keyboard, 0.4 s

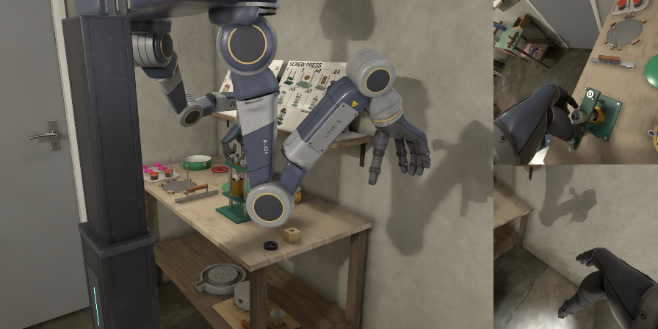R 292 252 789, 0 100 0, 80 0 60, 96, tips 15 -12 123, 21 106 124, 4 106 125, -13 107 122, -28 104 102. L -45 418 1532, 23 97 -1, 97 -23 -1, 20, tips 15 -22 125, 16 -71 125, 7 -43 74, -10 -40 66, -21 -39 60. Base. Camera 656, 0 28 96, 100 1 0

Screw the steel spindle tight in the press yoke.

L> s1 q5
